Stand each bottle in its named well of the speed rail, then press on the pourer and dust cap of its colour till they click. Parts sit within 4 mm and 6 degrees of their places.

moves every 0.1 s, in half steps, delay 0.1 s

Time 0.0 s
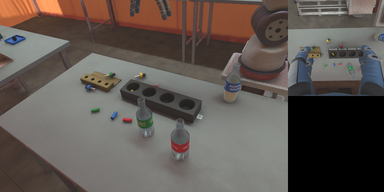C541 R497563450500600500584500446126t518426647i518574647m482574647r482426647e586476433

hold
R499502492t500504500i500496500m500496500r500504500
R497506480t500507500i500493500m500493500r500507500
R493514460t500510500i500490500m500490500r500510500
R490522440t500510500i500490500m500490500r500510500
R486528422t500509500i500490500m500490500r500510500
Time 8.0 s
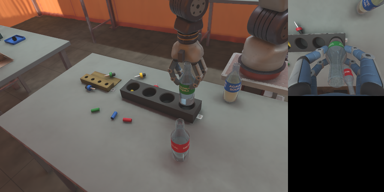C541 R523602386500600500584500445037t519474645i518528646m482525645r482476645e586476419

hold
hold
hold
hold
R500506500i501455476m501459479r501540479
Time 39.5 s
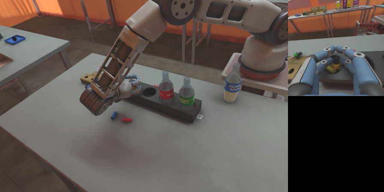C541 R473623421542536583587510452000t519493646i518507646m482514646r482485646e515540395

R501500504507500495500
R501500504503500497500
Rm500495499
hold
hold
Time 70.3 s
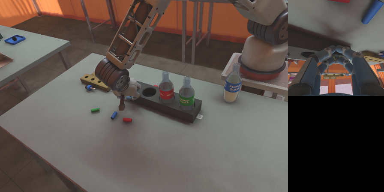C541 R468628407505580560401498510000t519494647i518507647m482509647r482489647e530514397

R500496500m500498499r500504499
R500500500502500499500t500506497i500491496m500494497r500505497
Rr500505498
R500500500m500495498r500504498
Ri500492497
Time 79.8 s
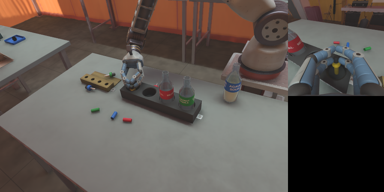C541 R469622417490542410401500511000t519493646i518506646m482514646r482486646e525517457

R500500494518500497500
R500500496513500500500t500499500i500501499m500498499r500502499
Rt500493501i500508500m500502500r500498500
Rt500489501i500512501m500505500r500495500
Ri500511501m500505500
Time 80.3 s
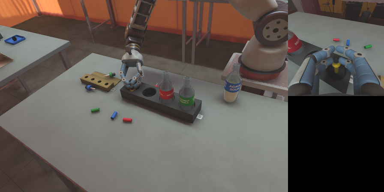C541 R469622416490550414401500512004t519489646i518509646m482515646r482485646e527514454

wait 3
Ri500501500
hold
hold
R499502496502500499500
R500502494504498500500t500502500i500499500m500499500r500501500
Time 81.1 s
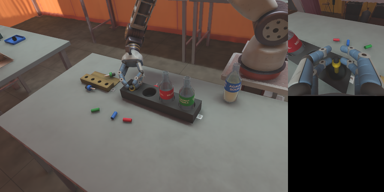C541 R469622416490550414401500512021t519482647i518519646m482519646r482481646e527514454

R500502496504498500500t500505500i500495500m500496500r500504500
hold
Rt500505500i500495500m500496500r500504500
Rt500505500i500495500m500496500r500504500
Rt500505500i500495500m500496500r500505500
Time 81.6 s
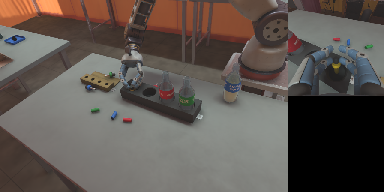C541 R469623415491552415401500511010t519487647i518514647m482516646r482485647e527513453

Rt500505500i500495500m500501500r500499500
Rt500505500i500495500m500501500r500499500
Rt500505500i500495500
Rt500501500i500497500m500499500r500501500
Rt500504498i500494497m500492498r500508498
Ri500494497
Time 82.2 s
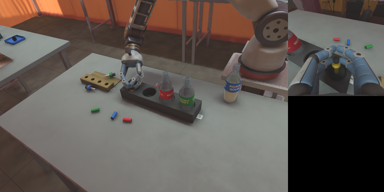C541 R469623415491552415401500511000t519495647i518507646m482515647r482486647e527513453

Rm500493498
Rm500494498
hold
R499500498502500499500
R499498496510502498500
R499498496520502497500t500503499i500496498
R499498498528502496500
R500500500533500496500
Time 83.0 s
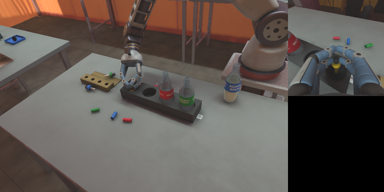C541 R469623415491561421401500512000t519495647i518507646m482515647r482486647e530509449

R500500500531500497500
R500504500525500497500t500502498
R499504498516500498500
R499504496510500498500
R500504494508500499500
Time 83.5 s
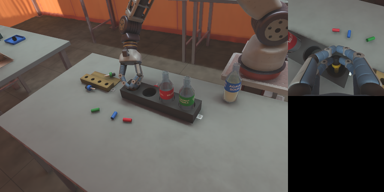C541 R469624415492576435401500512000t519494646i518507646m482515647r482486647e533504444

R500506494506500500500
R500506496506500498500
R499506498506500498500
R499502498506500500500
R499498498508500499500
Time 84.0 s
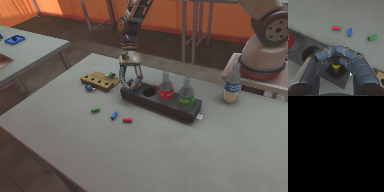C541 R469625414493580440401500512000t519494646i518507646m482515647r482486647e534504442

R500496496515500499500
R499496492520500497500
R498494490523500498500
R498494490521500499500
R500496494515500499500
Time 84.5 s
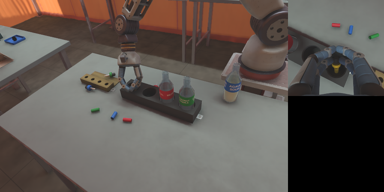C541 R469624413494589454401500512000t519494646i518507646m482515647r482486647e537500435

Ri500497499
hold
hold
hold
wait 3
R500498496507500497500
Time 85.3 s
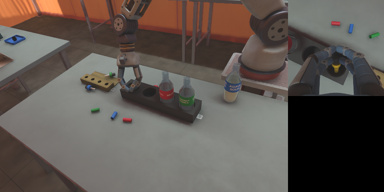C541 R469624412495591458401500512000t519494646i518507646m482515647r482486647e537500434

R501496491516500496500
R500496487526500497500
R499498485535500496500
R498500484538500494500
R497502486539500496500
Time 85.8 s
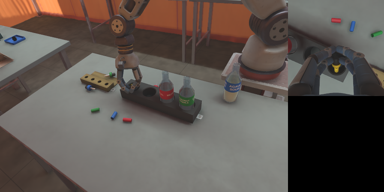C541 R469624410498598478401501512000t519494646i518507646m482515647r482486647e539498426

R498506488539500496500
R498508488539500496500
R499508492538500494500
R500506494539500496500
R499504496539500496500
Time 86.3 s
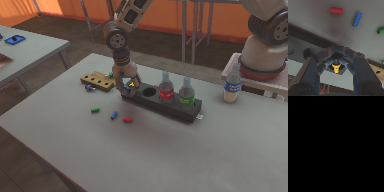C541 R468625409502599513401500512000t519494646i518507646m482515647r482486647e536502414

R499504496537500497500
R499500498533500496500
R499498498526500497500
R500500500515500499500
hold
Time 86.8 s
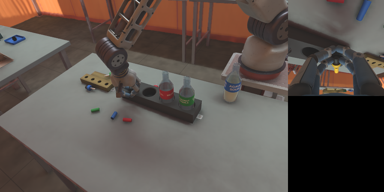C541 R468625409504592540401499512000t519494646i518507646m482515647r482486647e533507406

hold
hold
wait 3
R501498485500508500500
R502498465500518500500
R502500444499528498500
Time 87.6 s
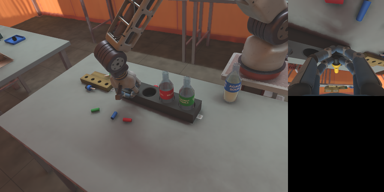C541 R468625405507591541402499518000t519494646i518507646m482515647r482486647e532508404

R503500428499534498500
R503500422500538500500
R503498422498538501500
R503500422498538501500
R507502421498538501500
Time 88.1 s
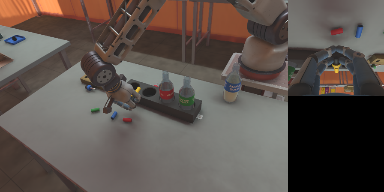C541 R470625385520591536413499550000t519494646i518507646m482515647r482486647e529516395

R512510423496536501500
R521518424495534504500
R528530427492532507500
R534534430491530510500
R530530442487526511500
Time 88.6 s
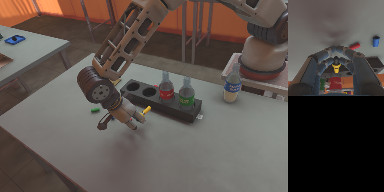C541 R475630367525594525431499572000t519494646i518507646m482515647r482486647e529520389

R526526454485520516500
R515516477481512522500
R508508493478504527500
R505498502475500531500
R506494504475500531500
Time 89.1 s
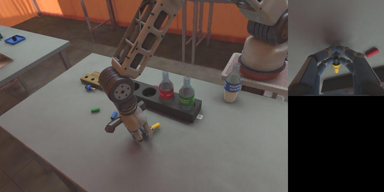C541 R479635358506600504440500580000t519494646i518507646m482515647r482486647e537510390

R507488506477500530500
R506486504479500529500
R501488502481500524500
R496494500487500518500
R492500495
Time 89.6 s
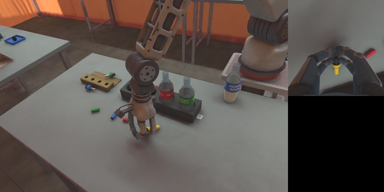C541 R479632359484598487440501580000t519494646i518507646m482515647r482486647e544501396

R489504489
R485508489501500497500
R485508489504500494500
R482508487507500491500
R479508484510500488500
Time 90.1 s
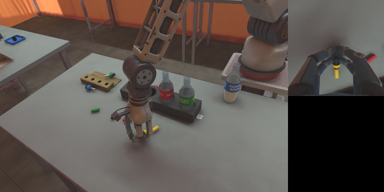C541 R476634356485598488440500580000t519494646i518507646m482515647r482486647e542503395

R476508481513500482500
R473506480514500480500
R477504483513500482500
R482502487510500488500
R491500493
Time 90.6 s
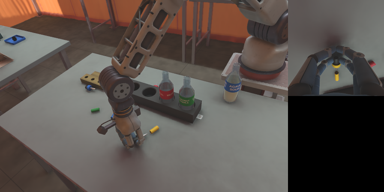C541 R471635352500600499440500580000t519494646i518507646m482515647r482486647e535513389

hold
hold
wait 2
R497502499501500497500
R497506497504500494500
R495508498505500492500
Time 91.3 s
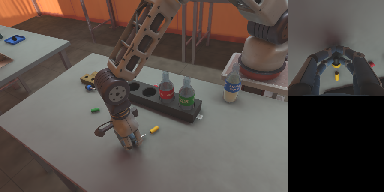C541 R470635351502600501440500580000t519494646i518507646m482515647r482486647e533515388

R497508497507498491500
R497508497506498493500
R497508497504500494500
Rt500498500i500501500m500497499r500503499
R500502500502500499500t500490500i500509500m500502499r500498499
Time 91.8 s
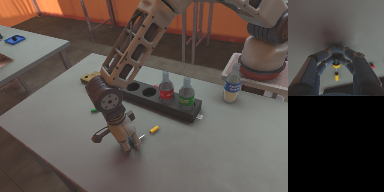C541 R469638350509599506440500580000t519494646i518507646m482515647r482486647e530521385

R500500500t500485501i500514501m500505500r500494500
Rm500506500r500494500
Ri500508500r500495500
Ri500503500m500502500r500498500
Rt499500500i500500499
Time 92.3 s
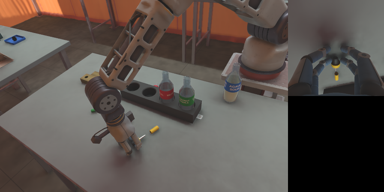C541 R469638350509599507440500580025t519479647i518520647m482520647r482480647e530521385

Rt500501500
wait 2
R504488499i500500501
R509474496t500498500i500502501m500501500r500499500
R526460495t500495500i500505500m500505500r500495500
R547452493t500492500i500508500m500508500r500492500
R572448492498500501500t500490500i500511500m500511500r500489500
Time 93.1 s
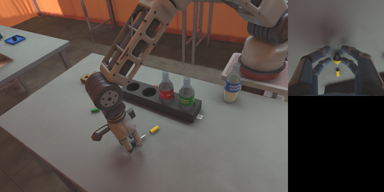C541 R473631350508599507440500580030t519477647i518523647m482523647r482477647e535515386

R591450492t500489500i500512500m500512500r500488500
R600454493499500503500t500489500i500512500m500512500r500488500
R602456494
R604458493498500501500
R603460491498500501500
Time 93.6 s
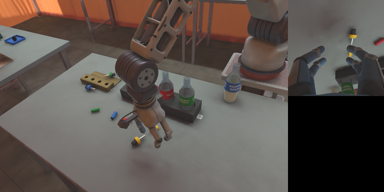C541 R495620348506600506440499580059t519462647i518537647m482537647r482463647e550500388

R606462492
R606462492500500500500
R606464492498500501500
R605466490
R605468490498500501500
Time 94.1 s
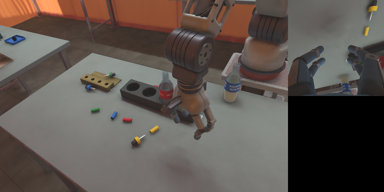C541 R523610346505600504440500580062t519461647i518539647m482539647r482461647e571486394

R608468492
R609470493498500501500
R608472492
R608474492498500501500
R608476492
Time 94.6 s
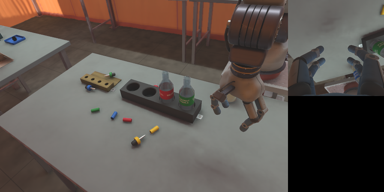C541 R552602344503600503440500580062t519461647i518539647m482539647r482461647e589479403

R608478492
R608480492500500500500
R610480491498500501500
R610482491498500501500
R610484493498500501500
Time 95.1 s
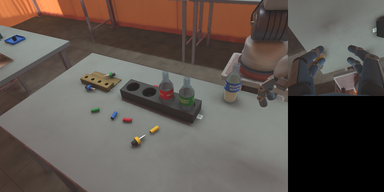C541 R581596342501600502440500580062t519461647i518539647m482539647r482461647e601475412

R610486491
R602488492
R591492492499500498500
R569494496498500501500
R544496497
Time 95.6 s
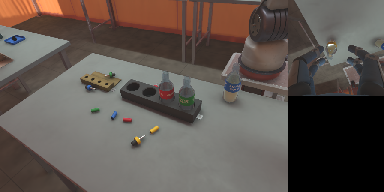C541 R608593340500600500439500580062t519461647i518539647m482539647r482461647e607475416

R521498499499500498500
hold
hold
hold
hold
